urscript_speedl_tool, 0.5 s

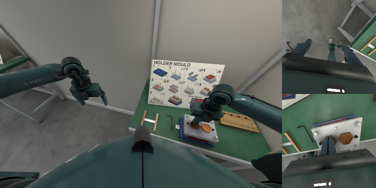R 288 460 225, 0 100 0, 96 0 -27, 2. L -243 394 295, 0 100 0, 100 0 -1, 110. Base. Camera 555, 0 74 67, 100 0 0

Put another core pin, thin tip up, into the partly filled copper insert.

speedl(in_tool([0.000, 0.000, 0.006, 0.00, 0.00, 0.00]), a=5) # right
rq_move(223) # right
speedl(in_tool([0.000, 0.000, 0.000, 0.00, 0.00, 0.00]), a=5) # left
rq_move(0) # left
set_base([0.000, 0.000, 0.000])
